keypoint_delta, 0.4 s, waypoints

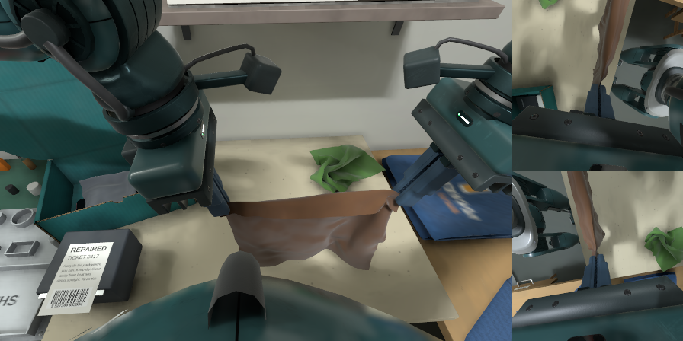R 182 242 181, -24 97 -2, -6 0 100, 2. L -44 243 167, 23 97 2, 7 0 -100, 2. Base. Head -3 48. Camera 499, 0 74 67, 100 0 0

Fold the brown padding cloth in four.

R499501499500500505500499496 L500499501500500495499500504 B500500500
